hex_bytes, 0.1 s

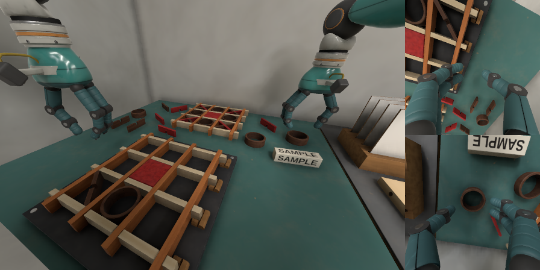R 292 178 378, -2 100 0, -99 -2 12, 64, tips 0 -41 145, 12 40 147, -12 40 147. L -243 140 268, -1 100 1, -99 -1 11, 33, tips 0 25 145, 12 -25 147, -12 -25 147. Base. Head 10 30. Camera 1060, 0 50 87, 100 0 0

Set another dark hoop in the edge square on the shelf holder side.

80080581F8008008007D3800800800800800800800800800800800800800800800BC4800800800800800800800800800800800800800800
